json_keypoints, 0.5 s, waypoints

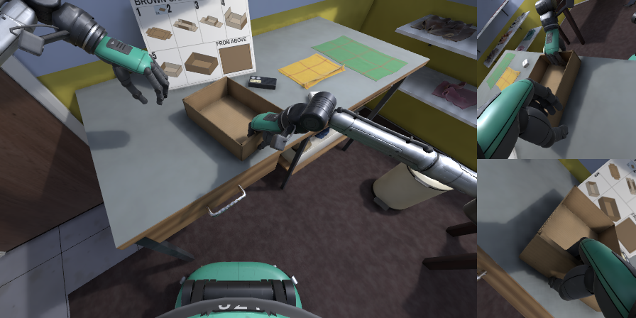R 506 -59 797, 3 6 -100, 67 74 7, 3, tips 14 40 123, 18 58 125, 4 58 125, -13 58 120, -28 57 109. L 549 225 934, 1 -3 -100, -3 100 -3, 26, tips 15 -26 125, 21 -67 126, 4 -67 126, -13 -68 121, -27 -69 109. Base. Head 0 44. Camera 167 0 1218, 56 0 -83, 0 -100 0
{"right": {"points": [502.1, -66.4, 916.6, 498.5, -68.0, 796.1, 514.0, -50.8, 797.6], "thumb": [14.5, 40.1, 123.2], "index": [18.4, 58.3, 125.3], "middle": [4.2, 58.2, 125.2], "ring": [-12.7, 58.2, 120.4], "little": [-28.3, 57.0, 109.4]}, "left": {"points": [547.4, 229.5, 1054.1, 547.9, 248.2, 933.3, 549.4, 202.6, 934.9], "thumb": [14.6, -26.4, 124.7], "index": [21.2, -66.8, 125.9], "middle": [3.6, -67.2, 125.6], "ring": [-12.7, -67.9, 121.3], "little": [-27.1, -69.5, 109.4]}, "base": [0.0, 0.0, 0.000], "head": [0.001, 0.767]}

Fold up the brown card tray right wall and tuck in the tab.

{"right": {"points": [490.0, -58.1, 915.4, 487.8, -57.9, 795.0, 503.6, -45.8, 796.4], "thumb": [19.3, 73.5, 105.4], "index": [19.5, 39.2, 117.4], "middle": [4.7, 49.6, 121.2], "ring": [-12.5, 56.2, 119.6], "little": [-27.6, 54.7, 108.7]}, "left": {"points": [541.6, 223.6, 1056.9, 541.4, 246.6, 936.4, 543.0, 195.8, 937.4], "thumb": [14.6, -23.2, 124.7], "index": [21.2, -70.3, 125.9], "middle": [3.6, -69.3, 125.6], "ring": [-12.7, -71.0, 121.3], "little": [-27.0, -72.7, 109.4]}}
